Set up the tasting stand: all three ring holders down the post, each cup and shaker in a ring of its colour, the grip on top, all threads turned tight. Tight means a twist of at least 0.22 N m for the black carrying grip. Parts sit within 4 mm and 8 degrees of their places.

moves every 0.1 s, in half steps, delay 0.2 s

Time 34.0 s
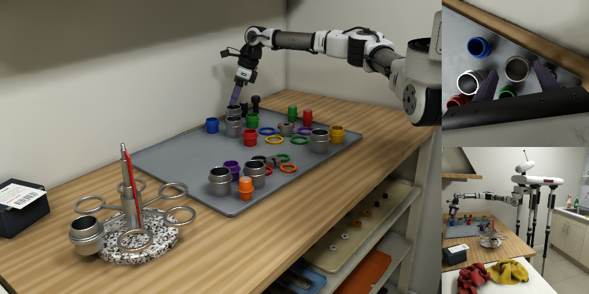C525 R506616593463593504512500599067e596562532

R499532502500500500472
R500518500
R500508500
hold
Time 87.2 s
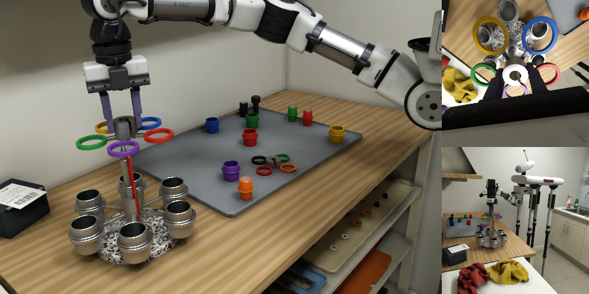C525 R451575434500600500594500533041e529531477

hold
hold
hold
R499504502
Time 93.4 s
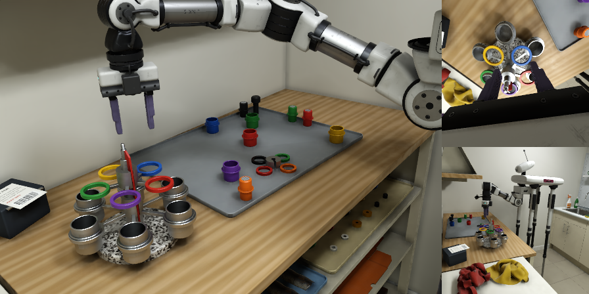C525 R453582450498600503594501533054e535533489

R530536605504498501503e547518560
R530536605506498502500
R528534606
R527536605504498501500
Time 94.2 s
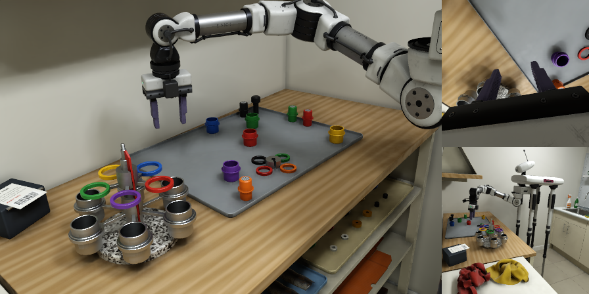C525 R465596494496600509593501536057e555538512

R528534603504498501500
R530534605506498502500
R528534606506498502500
R528532606506498502500
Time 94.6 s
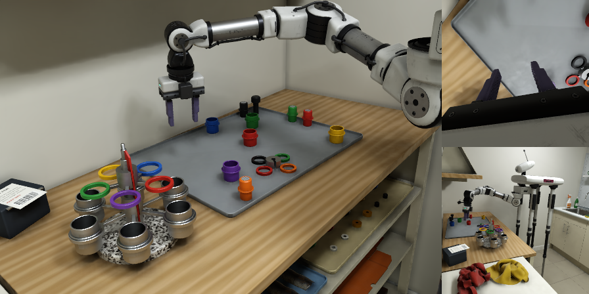C525 R472604516495599512593500537057e564542519

R528530606
R531528606504500501500
R530524608506498502500
R530520608
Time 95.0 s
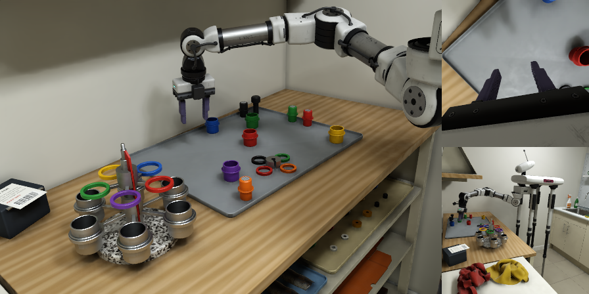C525 R477610535493599515592500539057e572547524

R530516608503498502500
R527512598503500502500
R524510585
R517506562
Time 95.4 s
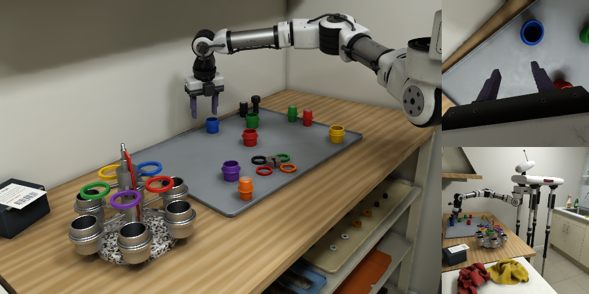C525 R484615561492598518592500540057e575551526

R512504543
R505502522
hold
hold
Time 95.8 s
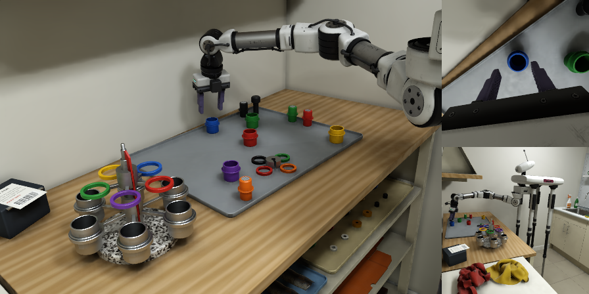C525 R487616574492598519592500540057e575554526

hold
hold
R500516500
R500530500
R500540500
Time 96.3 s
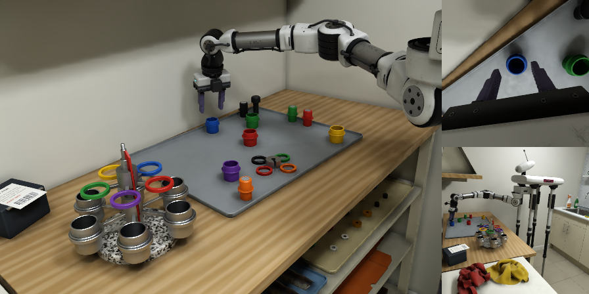C525 R488617576492598519592500540057e575555526

R500538500
R500532500
R498524499500500500472
R500516500
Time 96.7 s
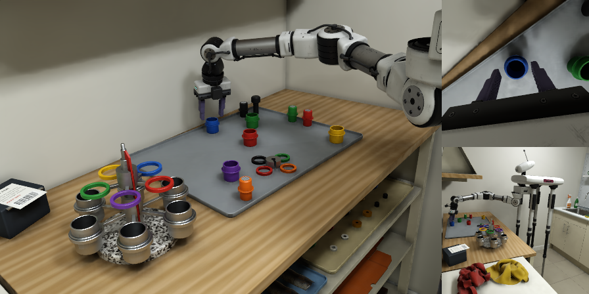C525 R488624576492598519592500540057e575558527

R500508500
hold
hold
hold
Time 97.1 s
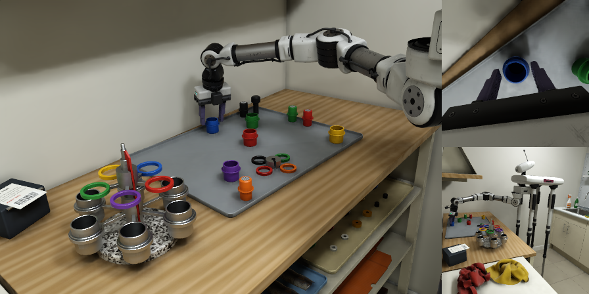C525 R488627576492598519592500540050e574560527

hold
hold
R500500500
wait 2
R499476494
R498452486
R491440460
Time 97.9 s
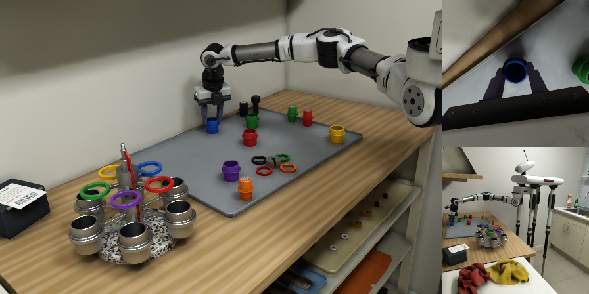C525 R488627576492598519592500540041e574560527

R482444430
R476456407501502498500
R474464398500504500500
R473470395500506500500
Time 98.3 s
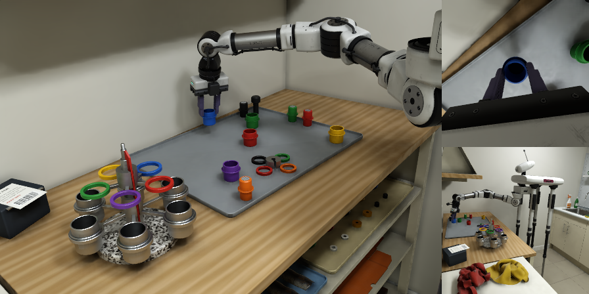C525 R485616565492598519592500539041e576553527

R475472393498506499500
R473472392498506499500
R472472394498506499500
R475472393500508500500
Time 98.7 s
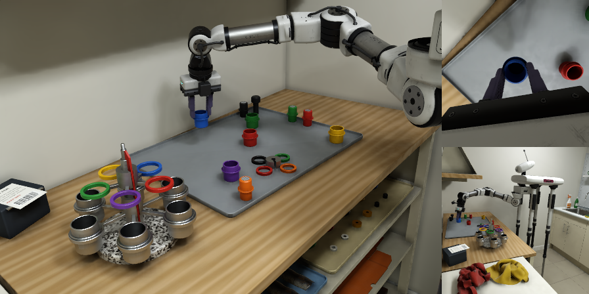C525 R480609543492598520593500536041e575546525

R475470393500508500500
R475470393500506500500
R473472395498506499500e459488475
R473474395498508499500e455510480
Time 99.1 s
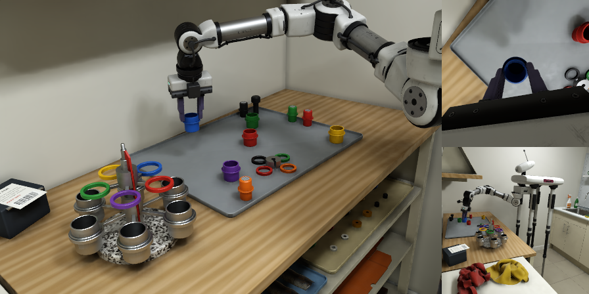C525 R475604523493598520595500531041e569540520

R475472393500508500500e450508476
R475472393500506500500
R475470393500506500500
R473472395500506500500
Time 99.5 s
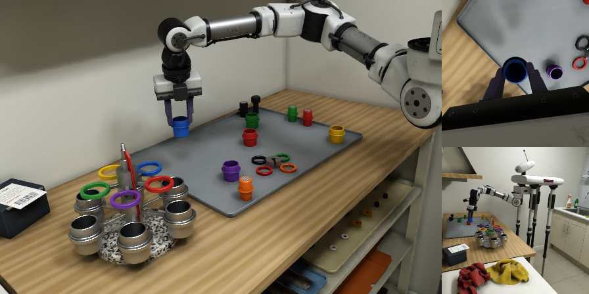C525 R469598498495598520597500525041e560539515

R473472395500508500500
R473472395498508499500
R475472396498506499500
R477476406499506502500
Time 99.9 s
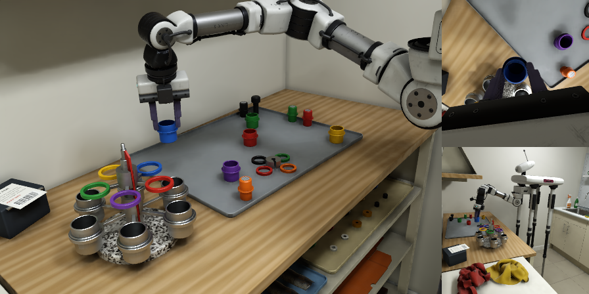C525 R464591476496598521598500520041e549536506

R480480418
R484486434500504500500
R486492446500504500500
R489500459
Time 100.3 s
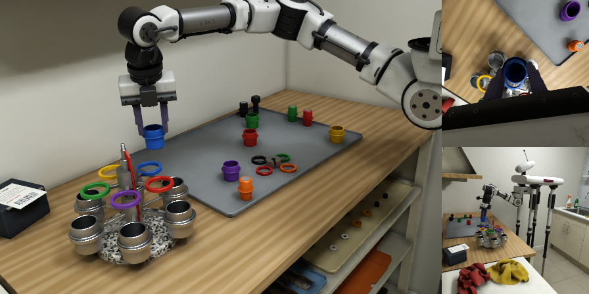C525 R459587457496598520599500517041e539533495

R492506465
R494512475
R495514483
R497516490
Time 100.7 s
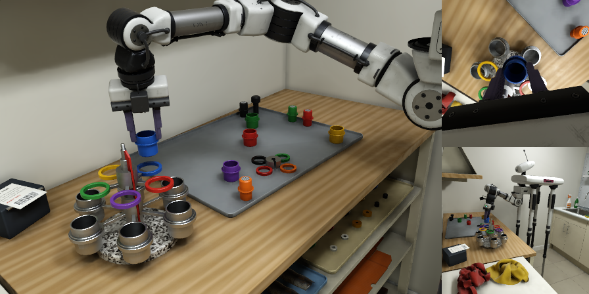C525 R457587449496598521599500515041e534533488

R498514496
hold
R500502500
hold
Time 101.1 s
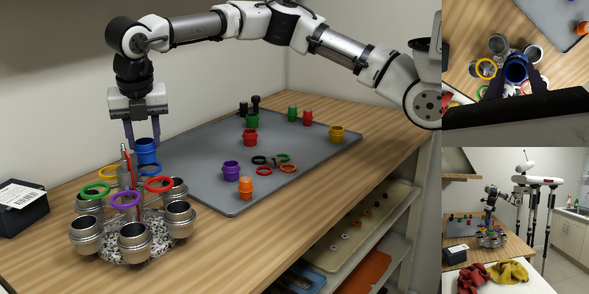C525 R457590447496598521599500515041e533535487

hold
R502508501
R502514501
R500518500
R500518500
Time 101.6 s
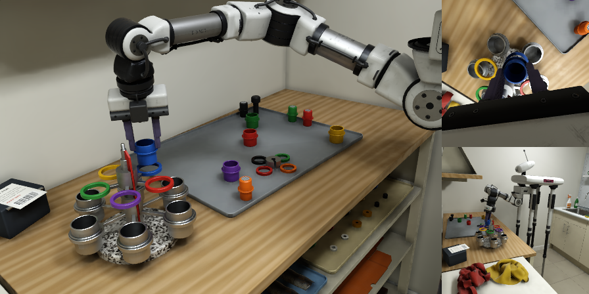C525 R457591447496598521599501515041e533535487

R500520500
R500520500
R500512500
R500504500
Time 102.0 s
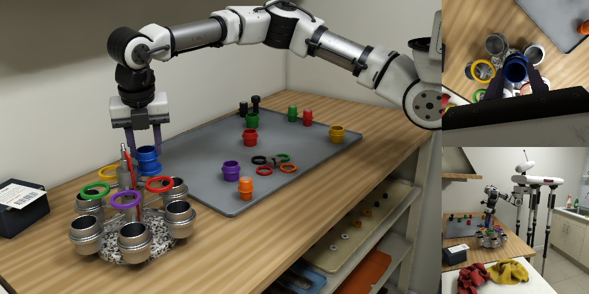C525 R457595447496598520599500515041e533537488

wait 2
R500514500
R500526500500500500513
R500524500
R500510500
